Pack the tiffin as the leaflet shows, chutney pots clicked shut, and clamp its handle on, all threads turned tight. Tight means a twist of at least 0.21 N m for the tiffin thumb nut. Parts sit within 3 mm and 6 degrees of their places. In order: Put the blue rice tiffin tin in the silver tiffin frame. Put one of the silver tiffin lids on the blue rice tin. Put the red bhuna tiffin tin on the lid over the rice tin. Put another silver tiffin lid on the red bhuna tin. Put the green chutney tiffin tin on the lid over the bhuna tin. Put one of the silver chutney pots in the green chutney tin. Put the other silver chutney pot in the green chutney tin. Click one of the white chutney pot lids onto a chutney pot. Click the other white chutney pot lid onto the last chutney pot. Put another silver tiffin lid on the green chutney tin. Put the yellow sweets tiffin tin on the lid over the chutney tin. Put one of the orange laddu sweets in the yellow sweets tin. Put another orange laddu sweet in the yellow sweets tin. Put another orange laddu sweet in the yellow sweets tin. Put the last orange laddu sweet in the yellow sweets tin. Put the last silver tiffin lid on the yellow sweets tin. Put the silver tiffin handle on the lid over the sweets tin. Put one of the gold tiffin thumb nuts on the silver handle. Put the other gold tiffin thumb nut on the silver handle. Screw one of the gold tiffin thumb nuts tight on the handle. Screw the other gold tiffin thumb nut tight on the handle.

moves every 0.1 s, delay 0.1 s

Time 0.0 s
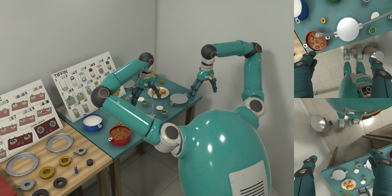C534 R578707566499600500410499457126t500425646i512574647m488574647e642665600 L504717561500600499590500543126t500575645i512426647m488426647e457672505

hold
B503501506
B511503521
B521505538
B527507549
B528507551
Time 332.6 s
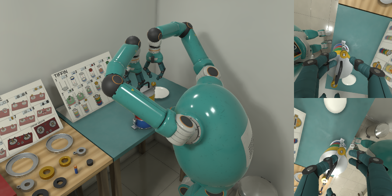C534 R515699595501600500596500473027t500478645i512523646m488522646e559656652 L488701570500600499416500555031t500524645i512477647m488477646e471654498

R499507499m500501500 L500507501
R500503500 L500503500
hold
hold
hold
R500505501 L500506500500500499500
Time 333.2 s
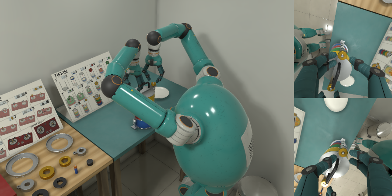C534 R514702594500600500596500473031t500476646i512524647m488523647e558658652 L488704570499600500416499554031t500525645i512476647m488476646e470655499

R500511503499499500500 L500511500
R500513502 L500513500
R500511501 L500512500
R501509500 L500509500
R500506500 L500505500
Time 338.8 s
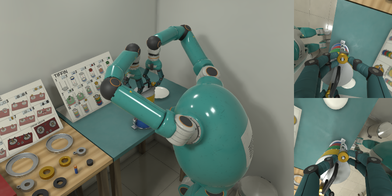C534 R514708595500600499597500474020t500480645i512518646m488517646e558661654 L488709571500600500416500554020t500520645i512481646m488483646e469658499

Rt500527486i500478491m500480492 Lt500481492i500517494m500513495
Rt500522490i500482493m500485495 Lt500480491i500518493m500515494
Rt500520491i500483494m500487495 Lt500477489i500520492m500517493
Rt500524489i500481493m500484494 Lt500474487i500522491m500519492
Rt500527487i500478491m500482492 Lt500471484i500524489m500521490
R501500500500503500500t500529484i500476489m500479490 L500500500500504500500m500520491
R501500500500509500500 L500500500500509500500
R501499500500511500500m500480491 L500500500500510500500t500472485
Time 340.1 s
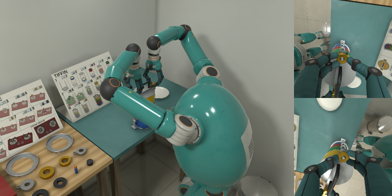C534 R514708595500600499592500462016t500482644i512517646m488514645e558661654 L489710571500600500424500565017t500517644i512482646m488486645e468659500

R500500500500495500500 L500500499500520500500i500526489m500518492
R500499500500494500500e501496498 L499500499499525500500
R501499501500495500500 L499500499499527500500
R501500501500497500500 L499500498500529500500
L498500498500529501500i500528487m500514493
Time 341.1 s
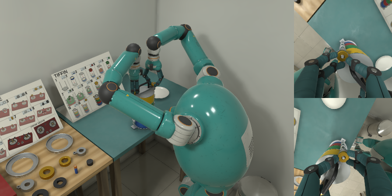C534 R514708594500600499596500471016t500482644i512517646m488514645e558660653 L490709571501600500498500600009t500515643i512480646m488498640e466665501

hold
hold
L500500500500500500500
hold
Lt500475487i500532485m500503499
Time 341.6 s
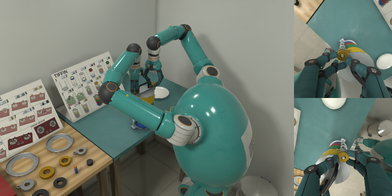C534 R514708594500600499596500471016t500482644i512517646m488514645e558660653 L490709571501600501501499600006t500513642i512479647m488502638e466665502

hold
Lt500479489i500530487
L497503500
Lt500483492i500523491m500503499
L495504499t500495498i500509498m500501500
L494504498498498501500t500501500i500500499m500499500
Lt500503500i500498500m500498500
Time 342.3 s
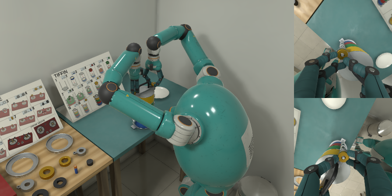C534 R514708594500600499596500471016t500482644i512517646m488514645e558660653 L490708571501600501501499600002t500509641i512479648m488502639e466665501

Lt500503500i500497499m500497500
L494504499499498501500t500504501i500496500m500495501
L495504499499497501500t500510503i500498500m500485505
L496504499499497500500t500513505i500501500m500483506
L497504499499496500500t500516506i500501500m500484506
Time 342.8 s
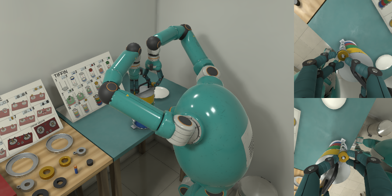C534 R514708594500600499596500471016t500482644i512517646m488514645e558660653 L489708571500600501499499600013t500514641i512476647m488492641e466665501

L498504500499492500500t500515505m500489504
L500501501499486500500t500507502
L501500501500475500500t500498500m500496501
L501500500500466500500t500494499
L500499500500462500500
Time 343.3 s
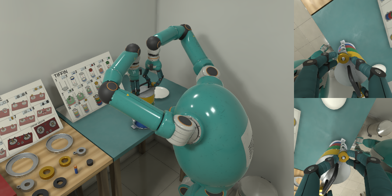C534 R514708594500600500596500471016t500482644i512517646m488514645e558660653 L489710571501600500469500595034t500528647i512476647m488478646e466664501

L500500500500461500500t500497499
Rt500528485i500475488 L500500501500463500500
L500500500500467500500e504490497
L500500500500479500500
L501500500500491500500
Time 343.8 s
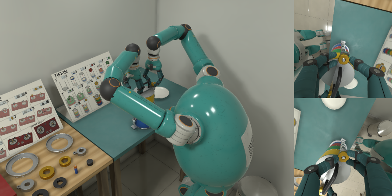C534 R514708594500600500596500471016t500482644i512517646m488514645e558660653 L488709571500600500416500555030t500524646i512476647m488478646e468659499

L500501501500497500500
L500500501
hold
hold
L499499500t500492500i500509500m500508500
L497500501t500497499i500503499m500502499
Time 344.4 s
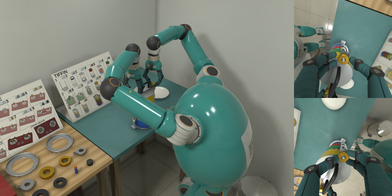C534 R514708594500600500596500471016t500482644i512517646m488514645e558660653 L488710571500600500414500551030t500524646i512477647m488478646e469658499

L498500501t500486495i500511496m500510497
Lt500477489i500517492m500517493
Lt500475488i500520492m500520492
Lt500478490i500518494m500519493
Lt500480491i500515495m500517494
L501499500500501500500
L501499501500506500500
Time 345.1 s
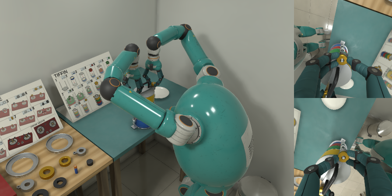C534 R514708594500600500596500471016t500482644i512517646m488514645e558660653 L487710571500600500414500551017t500517644i512483646m488482646e469659499

L500500501500510500500
L500500501500509500500t500479490i500516494m500518493
L501499500500506500500t500476488i500519492m500521491
Lt500473486i500521491m500523490
Lt500472484i500522490m500524489
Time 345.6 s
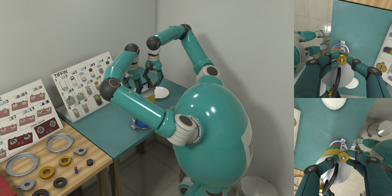C534 R514708594500600500596500471016t500482644i512517646m488514645e558660653 L487710571501600500421501561017t500517644i512484646m488482646e468660499

L501499501500501500500
Lt500472485i500521491
R501499501500501500500 L501499500
R501499501500505500500
R501499501500509500500
R501499501500508501500
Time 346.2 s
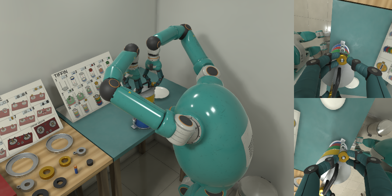C534 R514708594500600500595499468016t500482644i512517646m488514645e558660653 L487710571501600500421501562016t500517644i512485645m488482646e468660499

R501499501500506501500
hold
R500499501
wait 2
Rt500515494i500486495m500489496 Lt500485494i500511496m500513495
Rt500501500i500499500m500499500 L501498500t500499500i500501500m500501500
R500498501t500499500i500501500m500501500 Lt500501500i500499500m500499500
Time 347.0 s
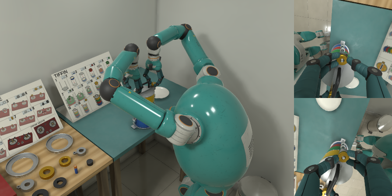C534 R514708595500600499592500460016t500482644i512517646m488515645e558660653 L487710571501600500421501562017t500517644i512485645m488482646e468660499

R500498501t500498500i500503500m500502500 L501498500t500502500i500497500m500497500
R500498501t500497499i500503499m500503499 L500498500t500502499i500496499m500496499
R500496500t500495500i500504500m500506500 L500496500t500502499i500496500m500496500
R500484500t500495500i500504500m500507500 L500485500t500502499
R502473501t500497501m500507501 L501473498t500502500i500496500
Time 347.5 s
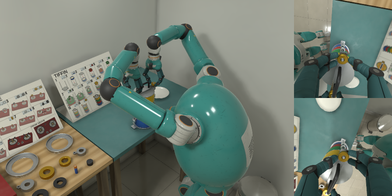C534 R514707595500600499591500459026t500478644i512521646m488520645e559659653 L487708571501600500422501562025t500522644i512480645m488478646e468659499

R513471502t500498501m500503501 L505471487t500502501i500496501m500498501
R525475504 L509475476t500503501
R535481505 L512481467
R539487506e532496506 L513487463t500502501i500499500m500499500
R535491506 L512491466i500499500
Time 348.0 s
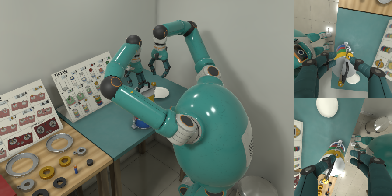C534 R524694596499600499591501459034t500474645i512524646m488525647e567656654 L491695562500600500422500562032t500525645i512476647m488476647e470653492

R529492505 L510493473
R516495503 L506495485
R504499501
L499500500
hold
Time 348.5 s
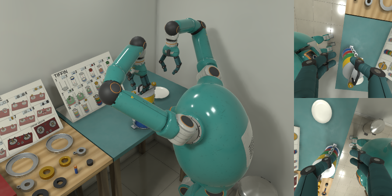C534 R536691598499600499591501460034t500474645i512524646m488525647e577656656 L495692550500600500422500562034t500526646i512475647m488475647e470651482

R500500500
hold
hold
hold
hold
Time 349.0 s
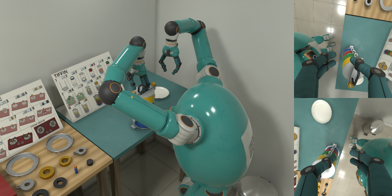C534 R536691598500600499591500460034t500474645i512524646m488525647e577656656 L495692550500600500422501562034t500526646i512475647m488475647e470651482

hold
hold
hold
hold
hold
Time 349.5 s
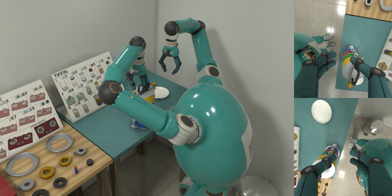C534 R536691598500600499591500460034t500474645i512524646m488525647e577656656 L495692550500600500422501562034t500526646i512475647m488475647e470652482

done
